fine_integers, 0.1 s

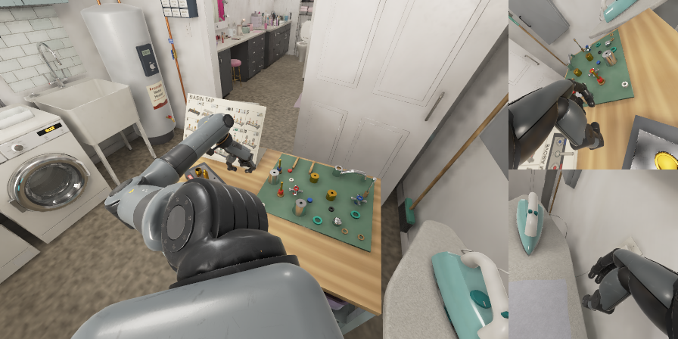R 527 -238 1109, 0 0 -100, 98 18 0, 34, tips 17 21 123, 26 72 125, 6 72 125, -15 72 121. L 154 678 991, -4 2 -100, -98 21 4, 17, tips 17 -23 107, 26 -70 109, 6 -44 75, -13 -40 67. Base. Head 77 43. Camera 69 81 1550, 17 72 -68, 97 -23 0
52662,-23791,110882,20101,24107,-48,3409,1662,2148,12341,2582,7210,12476,560,7204,12454,-1486,7244,12102,15443,67825,99068,19634,-24264,-639,1747,1738,-2300,10750,2607,-6993,10877,560,-4401,7475,-1310,-4021,6658,0,0,0,13392,7425

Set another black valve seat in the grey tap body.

52694,-23796,110856,20106,24114,-44,3453,1672,2123,12373,2593,7255,12482,560,7219,12410,-1505,7246,12099,20697,64754,99154,18273,-25400,-548,1752,1746,-2292,10751,2601,-7025,10869,560,-4415,7400,-1319,-4020,6669,-1,1,1,13385,7426
